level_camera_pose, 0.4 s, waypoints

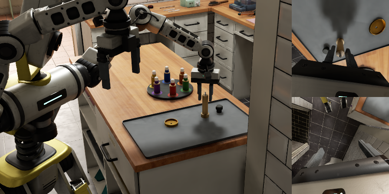R -84 416 1002, 0 100 0, 60 0 80, 110. L 207 755 1545, 0 100 0, -97 0 26, 33. Base. Camera 848, -2 43 90, 100 5 0
R479604500500600500560500580110 L552689636500600500403500526033 B500500500

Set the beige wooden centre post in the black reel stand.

L552693636500600500404500526033
